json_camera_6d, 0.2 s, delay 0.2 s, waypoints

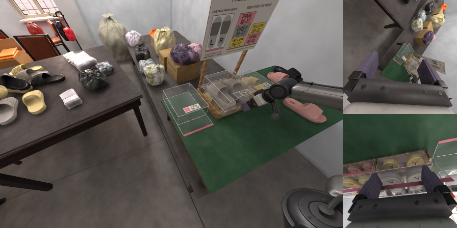R 448 -49 669, -14 33 93, -92 31 -24, 94. L -339 -79 70, -6 -4 100, 45 -90 -1, 94. Base. Head -36 52. Camera 661, 0 -62 -79
{"right": {"position": [0.448, -0.049, 0.669], "rotation": [0.366, 0.892, -0.266, -0.921, 0.305, -0.244], "gripper": 0.094}, "left": {"position": [-0.339, -0.079, 0.070], "rotation": [-0.894, -0.444, -0.067, 0.445, -0.895, -0.008], "gripper": 0.094}, "base": [0.000, 0.000, 0.000], "head": [-0.628, 0.906]}

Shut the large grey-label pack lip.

{"right": {"position": [0.433, -0.080, 0.687], "rotation": [0.358, 0.895, -0.267, -0.924, 0.298, -0.238], "gripper": 0.094}, "left": {"position": [-0.339, -0.078, 0.070], "rotation": [-0.891, -0.449, -0.064, 0.450, -0.893, -0.008], "gripper": 0.094}, "base": [0.000, -0.001, 0.000], "head": [-0.628, 0.909]}
